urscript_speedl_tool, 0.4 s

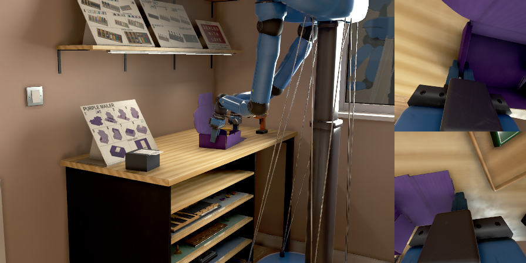R 243 481 2781, 0 100 0, 41 0 91, 0. L 93 443 2416, -21 97 11, 41 -2 91, 14. Base. Camera 493, 0 16 99, 100 -1 0

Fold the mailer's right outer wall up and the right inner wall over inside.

speedl(in_tool([-0.003, -0.012, -0.026, 0.06, 0.18, 0.01]), a=5) # right
rq_move(254) # right
speedl(in_tool([0.000, 0.000, 0.000, 0.00, 0.00, 0.00]), a=5) # left
rq_move(234) # left
set_base([0.000, 0.000, 0.000])
